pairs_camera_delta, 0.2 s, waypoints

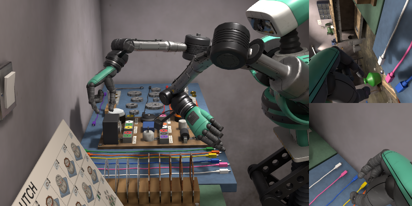R -159 17 1407, 18 98 -5, -91 14 -40, 17, tips 15 25 124, 15 69 126, 6 44 75, -10 40 66, -21 39 60. L 200 130 1362, 78 59 21, -4 -29 96, 11, tips 15 -29 124, 15 -65 126, 6 -44 75, -10 -40 66, -21 -39 59. Base. Camera 591, -2 -96 -29

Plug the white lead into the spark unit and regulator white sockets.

R: position x=+0 y=-1 z=+2 rotation rx=-0.1 ry=+0.0 rz=+0.0 grip=-1 thumb thumb_x=+0 thumb_y=+0 thumb_z=+0 index index_x=+0 index_y=+0 index_z=+0 middle middle_x=+0 middle_y=+0 middle_z=+0 ring ring_x=-1 ring_y=+0 ring_z=+0 little little_x=+0 little_y=-1 little_z=+0 | L: position x=+0 y=-1 z=+1 rotation rx=-0.1 ry=+0.0 rz=+0.0 thumb thumb_x=+0 thumb_y=+0 thumb_z=+0 index index_x=+0 index_y=-1 index_z=+0 middle middle_x=+0 middle_y=+0 middle_z=+0 ring ring_x=+0 ring_y=+0 ring_z=+0 little little_x=+0 little_y=+0 little_z=+0 | base forward=+3 left=+32 turn_left=+0.1
